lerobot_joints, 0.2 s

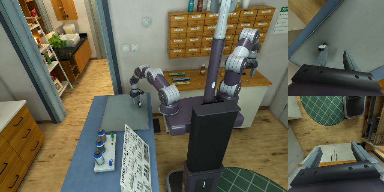R joints 48 -2 37 92 1 54 -49, 296 -421 426, 0 0 -100, 0 100 0, 94. L joints 23 68 21 49 -2 41 13, 531 416 123, -1 0 -100, -57 82 1, 49. Torso joints 942. Base. Camera -752 416 1111, 81 -5 -59, -11 -99 -6
{"right_j1.pos": 48.3, "right_j2.pos": -1.7, "right_j3.pos": 37.4, "right_j4.pos": 91.5, "right_j5.pos": 0.9, "right_j6.pos": 53.7, "right_j7.pos": -48.8, "right_grip.pos": 100, "left_j1.pos": 23.1, "left_j2.pos": 68.2, "left_j3.pos": 21.3, "left_j4.pos": 49.0, "left_j5.pos": -2.2, "left_j6.pos": 41.4, "left_j7.pos": 13.1, "left_grip.pos": 52, "t1.pos": 942.5, "forward.pos": 0.0, "left.pos": 0.0, "turn_left.pos": 0.0}

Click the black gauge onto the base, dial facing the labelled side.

{"right_j1.pos": 48.3, "right_j2.pos": -1.8, "right_j3.pos": 37.4, "right_j4.pos": 91.5, "right_j5.pos": 0.9, "right_j6.pos": 53.7, "right_j7.pos": -48.8, "right_grip.pos": 100, "left_j1.pos": 19.0, "left_j2.pos": 72.9, "left_j3.pos": 18.4, "left_j4.pos": 43.7, "left_j5.pos": -4.0, "left_j6.pos": 41.1, "left_j7.pos": 25.0, "left_grip.pos": 52, "t1.pos": 942.5, "forward.pos": -0.1, "left.pos": 0.2, "turn_left.pos": 0.0}
